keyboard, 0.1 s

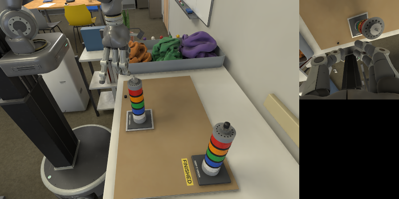R -130 365 620, 1 100 0, -26 0 -97, 25, tips 0 -26 176, 30 24 178, 0 23 178, -30 125 157. Base. Camera 626, -3 67 75, 100 5 0

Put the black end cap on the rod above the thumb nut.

> a3 f11 w7 q4
